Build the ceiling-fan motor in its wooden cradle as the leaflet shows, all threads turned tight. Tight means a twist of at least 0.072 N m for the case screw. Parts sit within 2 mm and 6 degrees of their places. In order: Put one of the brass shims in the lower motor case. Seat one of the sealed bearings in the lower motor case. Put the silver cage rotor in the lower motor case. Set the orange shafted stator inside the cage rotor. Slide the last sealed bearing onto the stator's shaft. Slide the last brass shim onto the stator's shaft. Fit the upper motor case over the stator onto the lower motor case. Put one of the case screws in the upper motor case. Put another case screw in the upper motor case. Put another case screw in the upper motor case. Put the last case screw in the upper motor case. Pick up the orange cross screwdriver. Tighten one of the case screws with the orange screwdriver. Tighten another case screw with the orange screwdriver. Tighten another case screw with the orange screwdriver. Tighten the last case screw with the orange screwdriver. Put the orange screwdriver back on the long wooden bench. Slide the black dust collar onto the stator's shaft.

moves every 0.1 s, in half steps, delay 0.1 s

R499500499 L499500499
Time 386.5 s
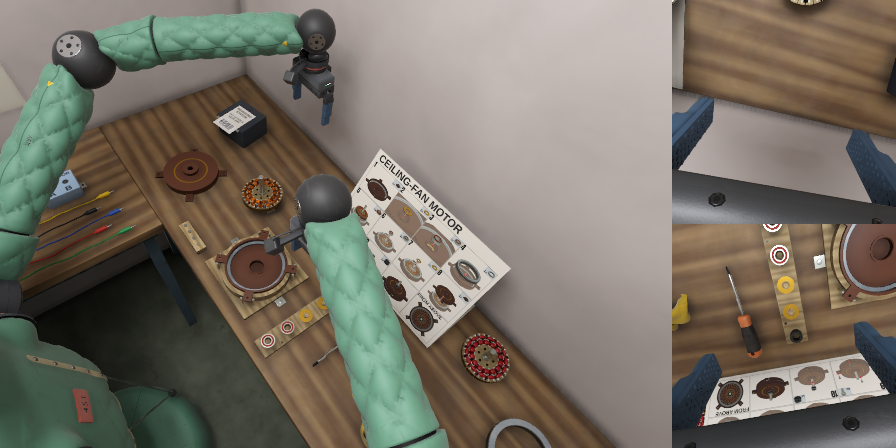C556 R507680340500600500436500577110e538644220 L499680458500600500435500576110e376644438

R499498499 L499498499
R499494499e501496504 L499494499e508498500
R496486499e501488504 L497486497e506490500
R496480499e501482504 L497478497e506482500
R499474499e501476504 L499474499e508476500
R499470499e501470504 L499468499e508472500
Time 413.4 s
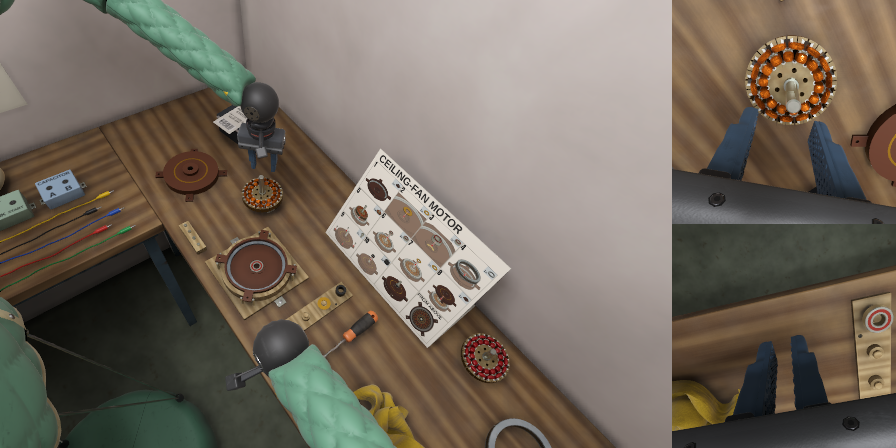C556 R494718295500600500437500578014e555613197 L470710431500600500401500510043e363593454

R469502534500494500500 L445500530500494500500 B505488488
R467502535500494500500 L442500530500494500500 B505487487
R467502538500494500500 L442500532500494500500 B505486486
R469500537501494499500 L441500531501494501500 B505486486
R466500540503494500500 L435500534501494501500 B505486485
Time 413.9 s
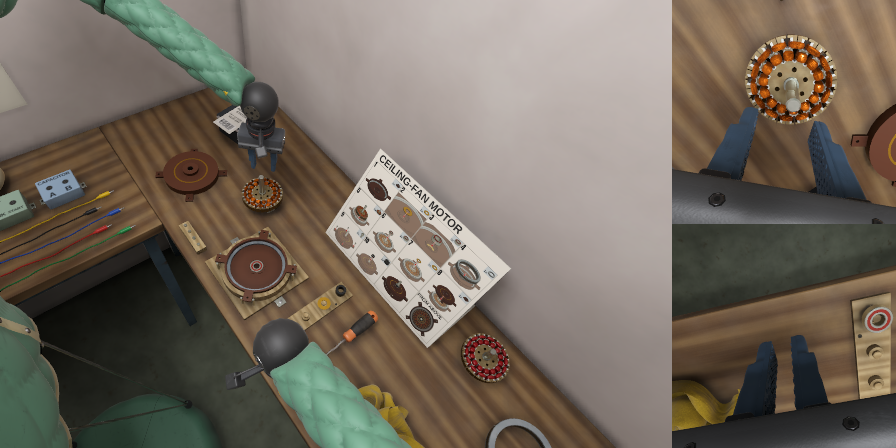C556 R494718295500600499437501578014e561615201 L470710432500600500401500510043e362594452

R465500541501494501500e506504568 L433500535500494500500e438502500 B505486485
R460500542500494500500e506506574 L431500538500494500500 B506484484
R463500542500494500500e503510571 L432500537500494500500 B506484484
R462502541500494500500e501516569 L431500535500494500500 B506484483
R460500542500494500500e501512569 L431498535500494500500 B506484484
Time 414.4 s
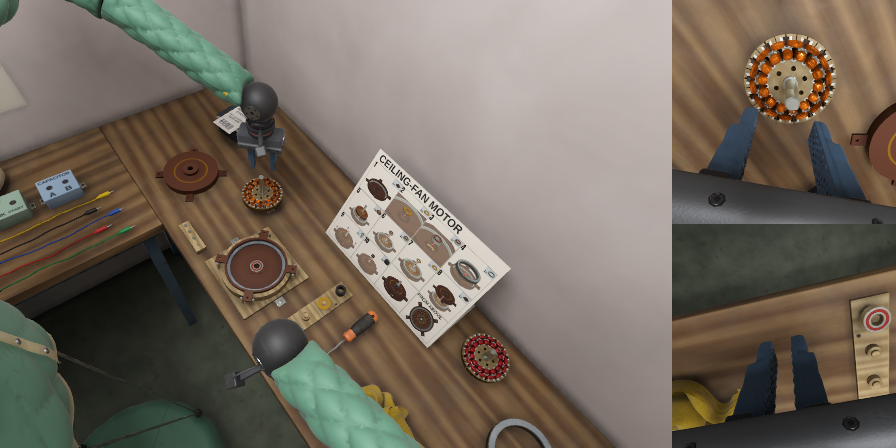C556 R494718295500600500437500578014e566618203 L470711432500600500401500510043e360595448

R460502542500492500500e500510571 L429498537501492501500 B506484484
R463502542500492500500 L431500535501492501500 B506485484
R462502544500494500500 L431502535500494500500 B506484483
R462500544501494501500 L431500538500494500500 B506484483
R462500541503494500500 L431498535500494500500 B506484484
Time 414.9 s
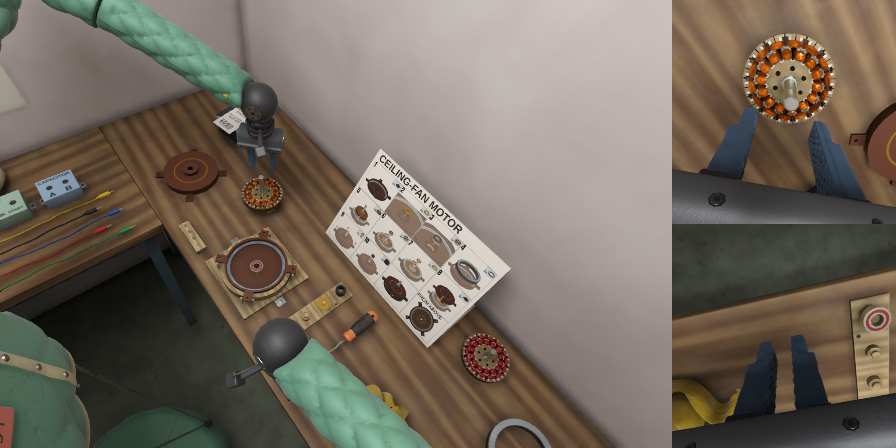C556 R494718296500600499437500578014e570621205 L470711432500600500401500510043e357599441

R463500540501494499500 L432498534500494500500 B506485484
R465500538500494500500 L436498532500494500500 B505485485
R465500541500494500500 L436500535501494501500 B505485485
R466502537500494500500e493506561 L439500532501494501500 B505486486
R469502534500494500500 L443500528500494500500 B505487486
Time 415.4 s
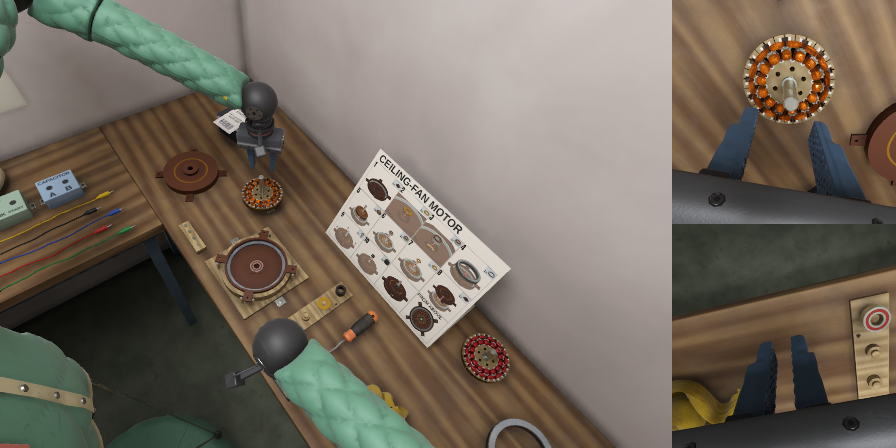C556 R494718295500600500437500578014e572624206 L470711432500600500401500510043e355604433

R469500534501494501500 L443500528500494500500 B505488487
R472500531501494501500 L448498527500494500500 B505488488
R473500530 L450498527 B504489488
R474500525501496499500 L455500523503496500500 B504490489
R476500524501496499500 L456500521503496500500 B504490490
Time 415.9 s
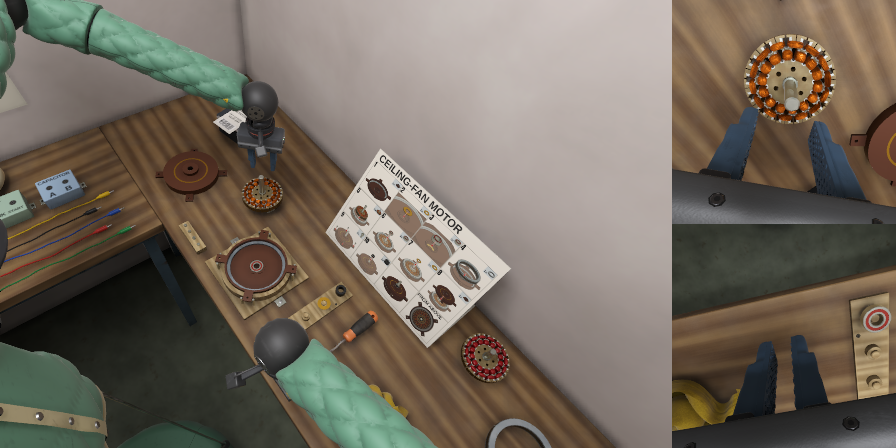C556 R494718295500600500437500578014e573626206 L470710432500600500401500511043e353609426

R479500524500496500500 L462500518500496500500 B503491491
R482500518500496500500 L467498515500496500500 B503492492
R483500517 L469500514e477514489 B503493493
R487502513500498500500 L475500511500498500500 B502495495
R487502510 L482498510 B502496495
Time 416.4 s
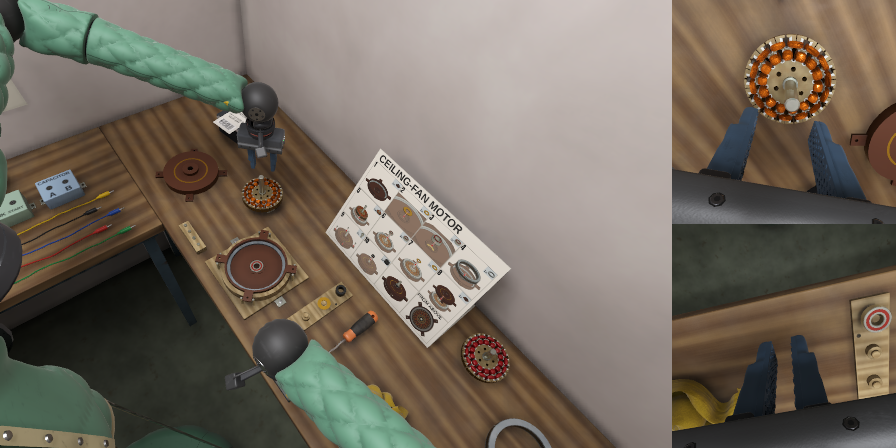C556 R494718295500600500437500578014e574628206 L470711431500600500401500510043e352613420

R489500508500498500500 L483500506500498500500 B502496496
R494500506 L489500503 B501497497
R497500500 L494498500
R496500499
hold
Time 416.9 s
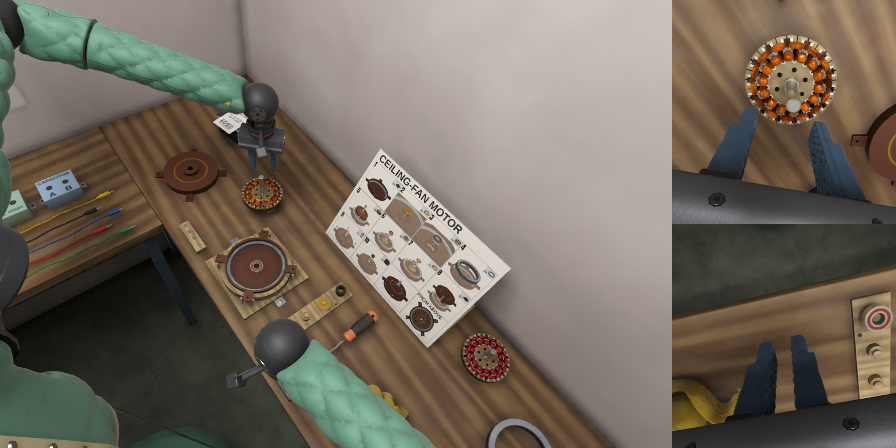C556 R494718295500600500437500578014e574628206 L470711431500600500401500510043e352613419

L499500499
hold
hold
hold
L514500480
L533500462500500500503
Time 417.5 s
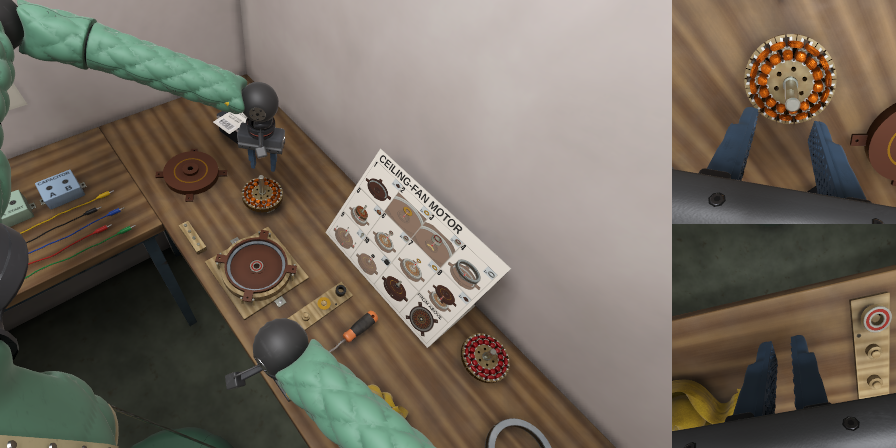C556 R494718295500600500437500578014e574628206 L470711431500600500401500510043e353613419

L552500442
L565502427500500500504
L572500420
Re500500500 L574500418500500500503e596484526
L575502417
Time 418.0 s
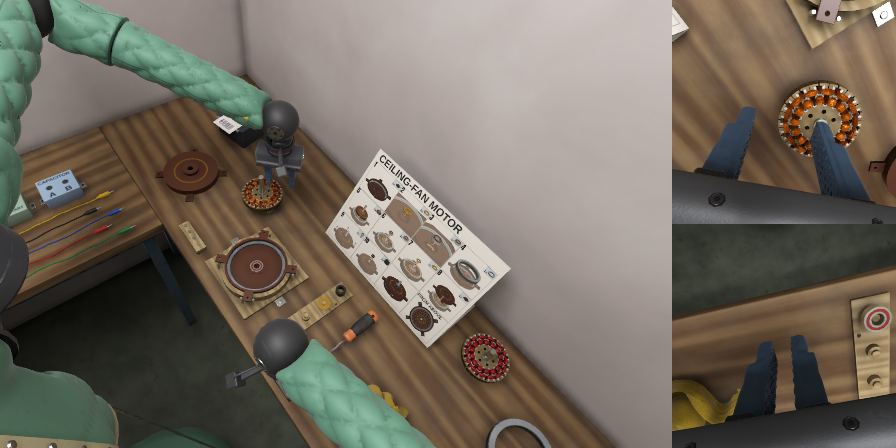C556 R494718295500600500437500578014e574628206 L486711414500600500401500510050e373607426

L579504410
L581502411
L571502421500500500504
L574500418
L575500420e615494502
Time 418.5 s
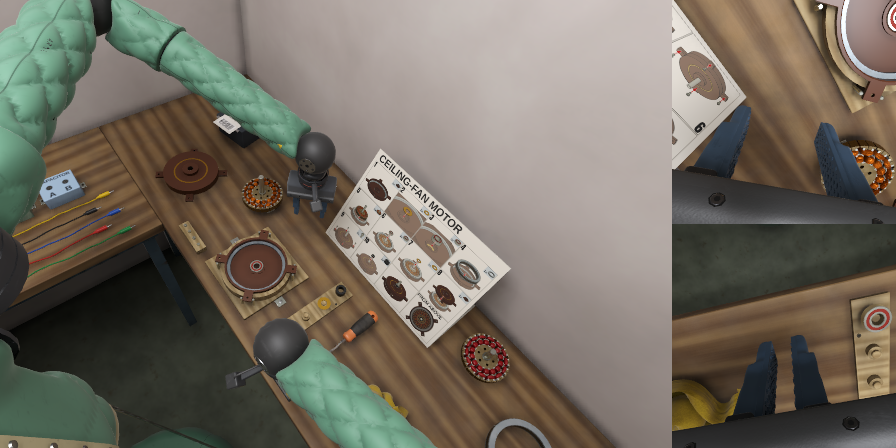C556 R494718295500600500437500578014e574628206 L507712392499600500401499510054e401606429

L571502421e610490497
L574500418500500497504
L572500420
L574502421
L575502420e615500476
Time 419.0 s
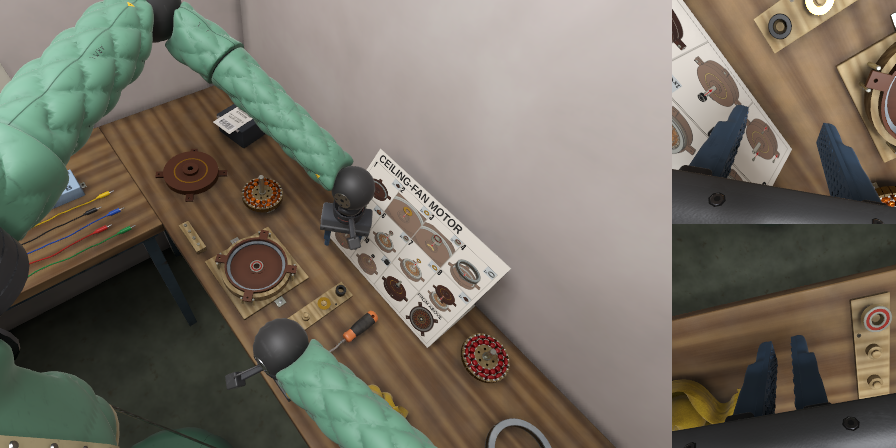C556 R494718295500600500437500578014e574628206 L527712371500600500401500510058e431606427

L572502420500500500505
L572500420
L571502421
L572502420e605504458
L574500418500502500504
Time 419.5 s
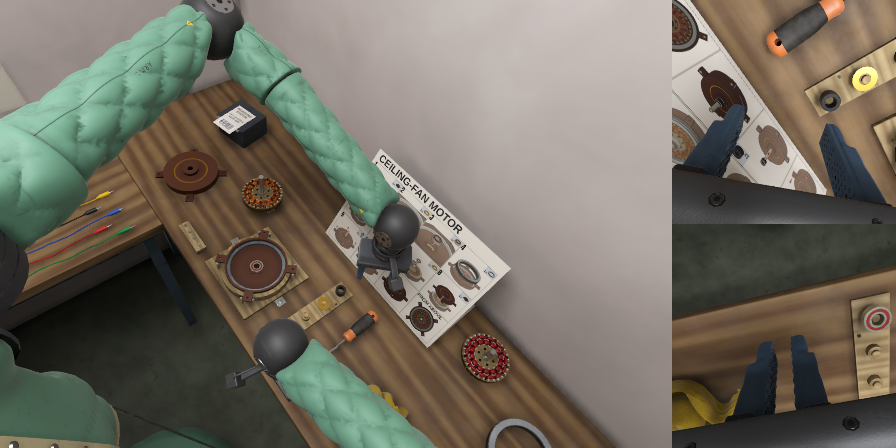C556 R494718295500600500437500578014e574628206 L547713350500600500400500510063e459606417

L577500418
L574500418
L571502421e586514445
L571502421500500497504e588510441
L572502420e584512437
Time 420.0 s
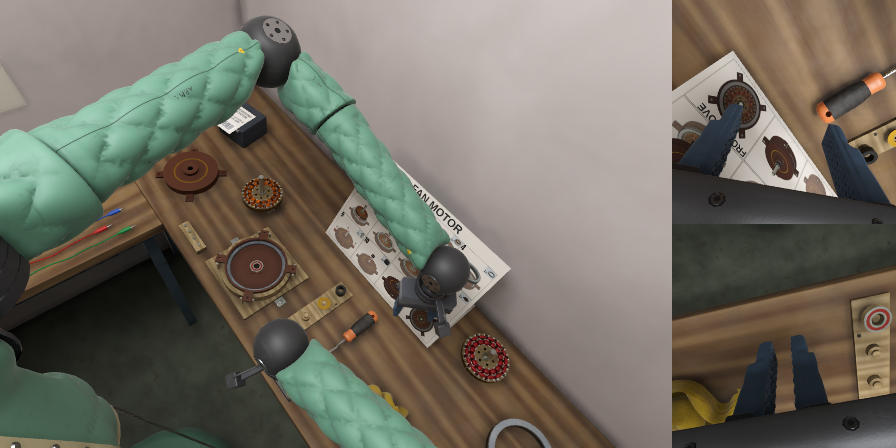C556 R494718295500600500437500578014e574628206 L570713326500600500401500511071e485608402

L572504420e582516432
L574498421
L571506418500500500505
L574498421
L571502421
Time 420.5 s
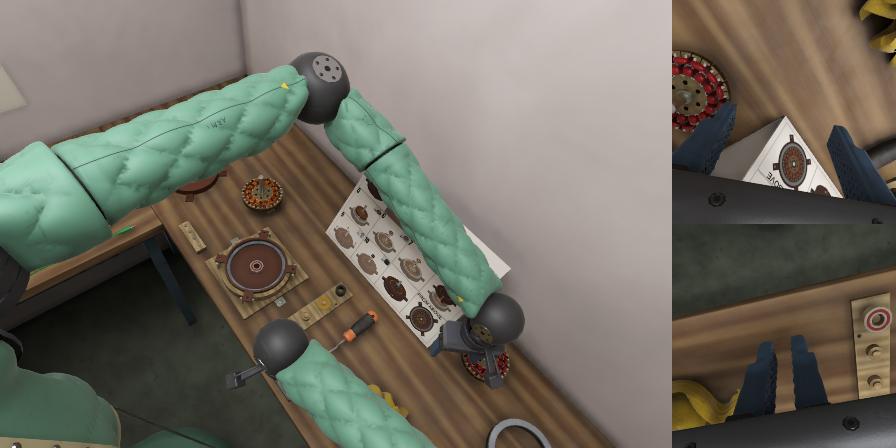C556 R494718295500600500437500578014e574628206 L589714306500600500401500511076e505612383

L571502421
L574502418500500497504e565516410
L571502421
L572500420
L575502420500500500500
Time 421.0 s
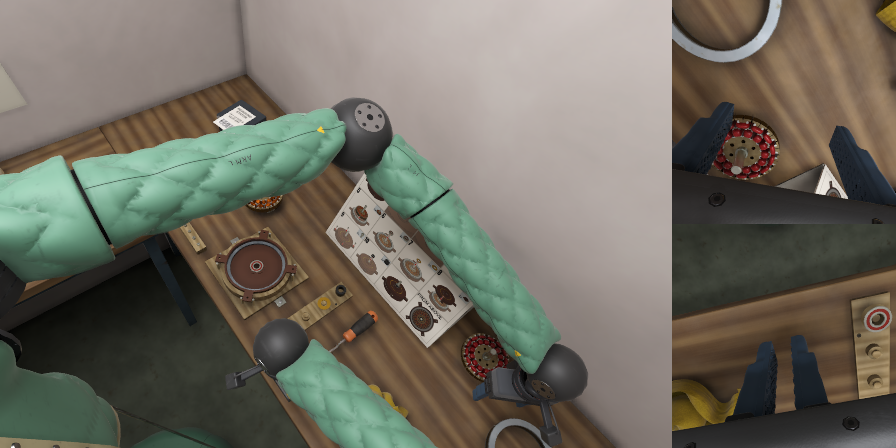C556 R494718295500600500437500578014e574628206 L609715285500600500401500511080e521617360

L571504424500500500504
L565518427
L555538439
L534568463
L511590489
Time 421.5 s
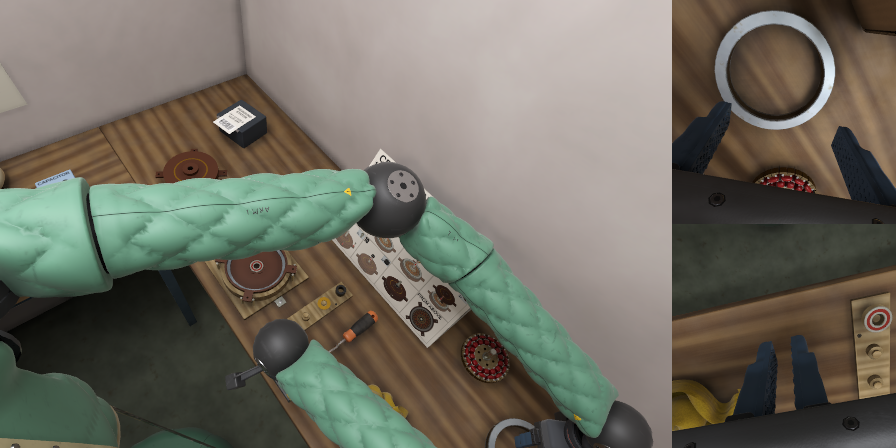C556 R494718295500600500437500578014e574628206 L627720266499600500401499511084e531626335

L500586500
L497562500
L496534501
hold
hold
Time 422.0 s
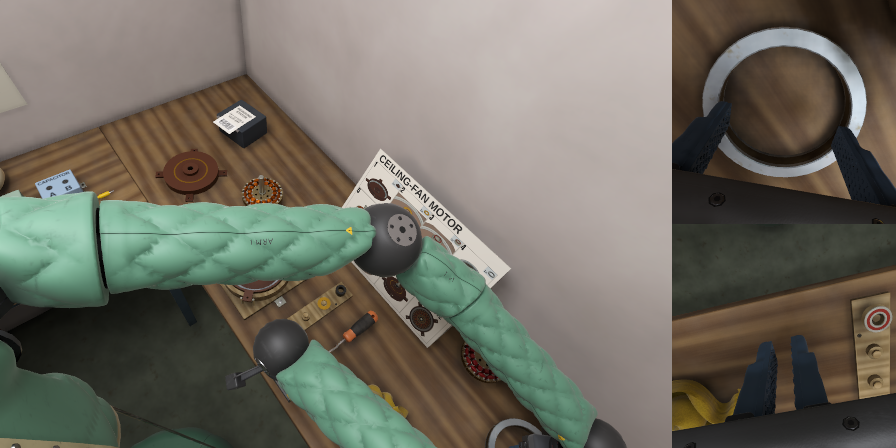C556 R494718295500600500437500578014e574628206 L627737265500600500401500511084e530635331

hold
hold
hold
L499500501
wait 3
L494516503
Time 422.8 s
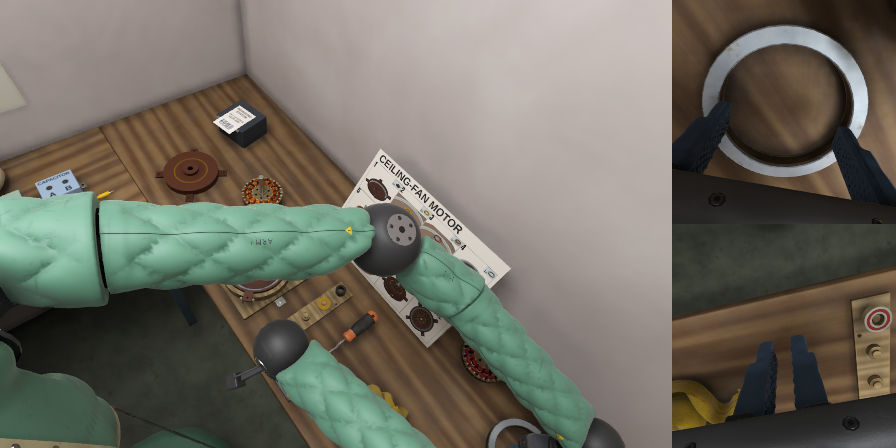C556 R494718295500600500437500578014e574628206 L627737265500600500401500511084e530635331

L493534504
L497544503
L499540501
L499522499
L497506497
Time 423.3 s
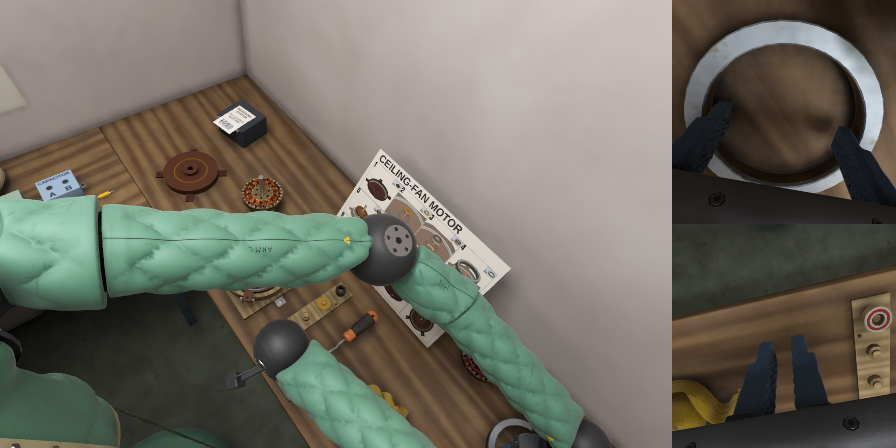C556 R494718295500600500437500578014e574628206 L627746266500600500401500510084e530640328

L496500499
hold
L497500500501500499526
hold
L499498499500500500500
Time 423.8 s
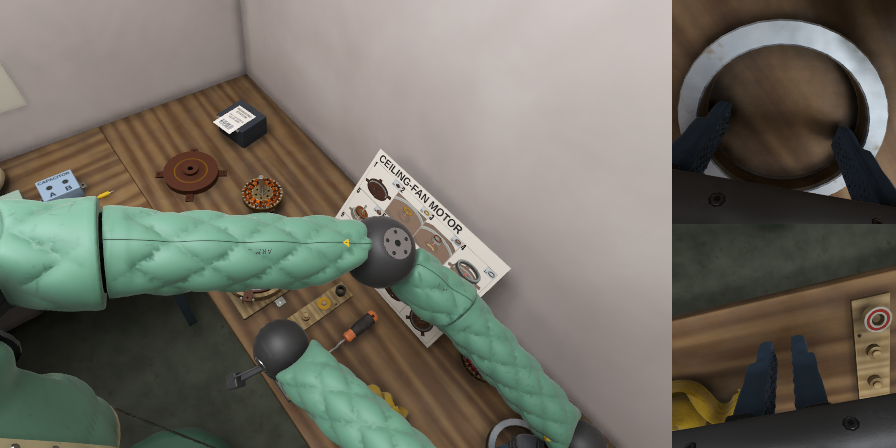C556 R494718295500600500437500578014e574628206 L627746266500600501401500511084e530640328

hold
hold
hold
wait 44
L497494500
L497474500
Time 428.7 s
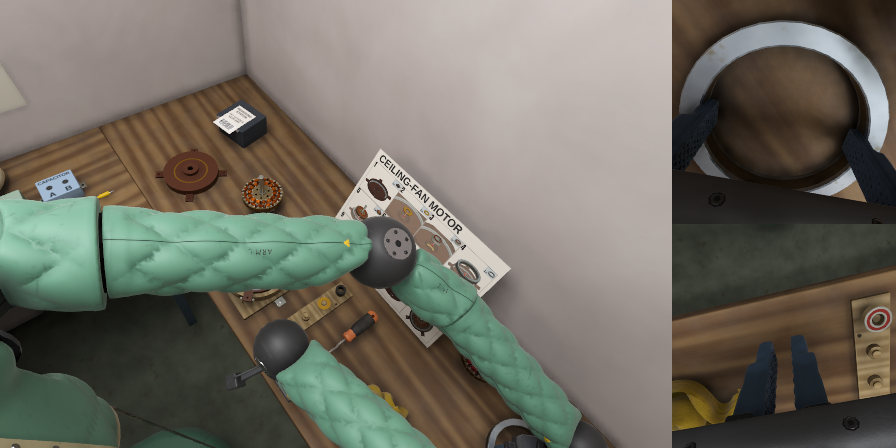C556 R494718295500600500437500578014e574628206 L627746266500600501401500511103e530640328

L497446500
L500412500
L499390501e507434524
L494384503
L487384507
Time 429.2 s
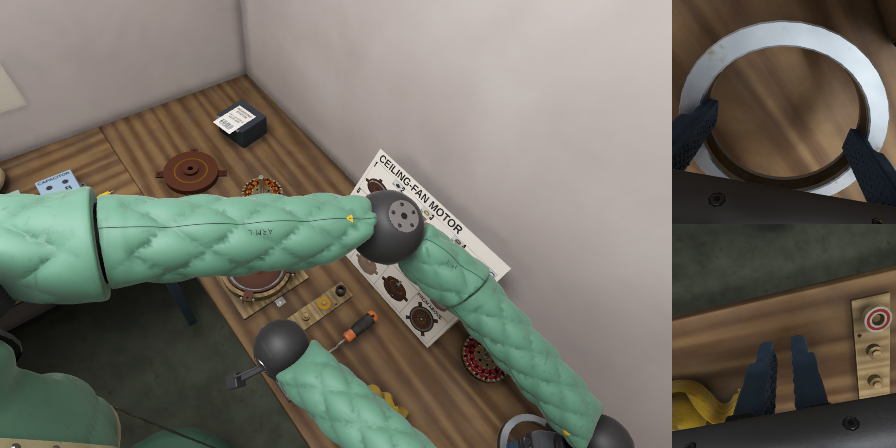C556 R494718295500600500437500578014e574628206 L626724266500600500401500511103e531625336

L459414527
L432436548
L414458561
L408468563
L408474561
